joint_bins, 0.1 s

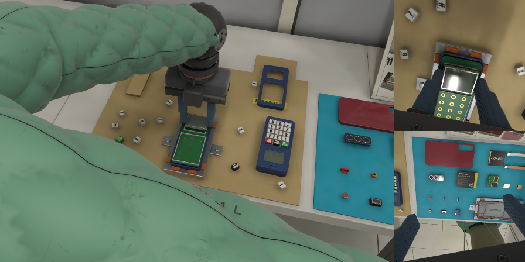R joints 92 20 -70 113 -80 108 -85, 594 81 1109, 0 0 -100, 0 -100 0, 110. L joints -40 114 21 116 98 -63 20, 636 492 850, 0 0 -100, -30 -95 0, 41. Torso joints 581. Base. Camera 98 547 1458, 64 -7 -77, -8 -100 2

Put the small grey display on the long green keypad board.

128 128 128 128 128 128 128 255 128 128 128 128 128 128 128 89 128 128 128 128
